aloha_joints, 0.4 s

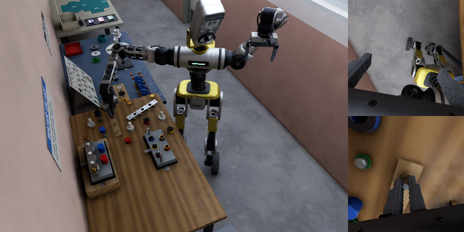R joints 102 108 -122 104 -99 71 -63, 250 -536 893, 0 0 -100, -88 48 0, 11. L joints 9 144 26 92 -30 111 -156, 274 297 1380, 0 0 -100, 0 -100 0, 110. Torso joints 469. Base. Camera 1439 64 2097, -71 -12 -70, -14 99 -3
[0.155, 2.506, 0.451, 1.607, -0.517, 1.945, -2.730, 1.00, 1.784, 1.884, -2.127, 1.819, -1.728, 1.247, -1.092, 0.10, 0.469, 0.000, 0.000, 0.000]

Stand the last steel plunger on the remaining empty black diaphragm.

[0.155, 2.505, 0.451, 1.607, -0.518, 1.945, -2.730, 1.00, 1.831, 1.874, -2.019, 1.933, -1.716, 1.410, -1.034, 0.00, 0.469, 0.000, 0.000, 0.000]
